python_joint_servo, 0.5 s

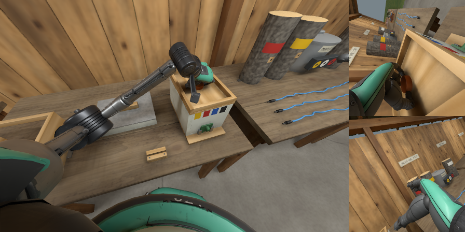R joints -10 43 43 137 -111 42 -115, 445 -319 401, 65 74 -20, 75 -57 34, 96, tips 15 -12 123, 21 106 124, 4 106 125, -13 107 122, -28 104 102. L joints 55 21 -50 107 32 -79 -16, 538 -8 179, 49 23 -84, -42 91 1, 25, tips 15 -20 106, 16 -74 107, 6 -45 63, -10 -43 56, -22 -42 50. Torso joints 296. Base. Head 10 47. Camera 108 14 495, 61 12 -78, 17 -99 -1
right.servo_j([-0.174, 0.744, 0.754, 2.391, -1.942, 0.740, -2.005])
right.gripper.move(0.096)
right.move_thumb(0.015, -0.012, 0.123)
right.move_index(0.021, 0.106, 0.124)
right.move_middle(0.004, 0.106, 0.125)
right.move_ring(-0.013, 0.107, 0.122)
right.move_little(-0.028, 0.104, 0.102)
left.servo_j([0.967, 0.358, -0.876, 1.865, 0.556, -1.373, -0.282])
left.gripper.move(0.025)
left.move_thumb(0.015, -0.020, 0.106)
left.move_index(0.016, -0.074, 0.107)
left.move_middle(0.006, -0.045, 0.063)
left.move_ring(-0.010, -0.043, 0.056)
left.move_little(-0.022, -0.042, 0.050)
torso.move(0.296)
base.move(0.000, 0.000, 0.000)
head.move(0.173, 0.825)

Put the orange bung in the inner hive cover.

right.servo_j([-0.174, 0.745, 0.756, 2.392, -1.942, 0.741, -2.003])
left.servo_j([0.979, 0.356, -0.871, 1.861, 0.567, -1.387, -0.287])
left.gripper.move(0.009)
left.move_thumb(0.016, -0.021, 0.106)
left.move_index(0.016, -0.073, 0.106)
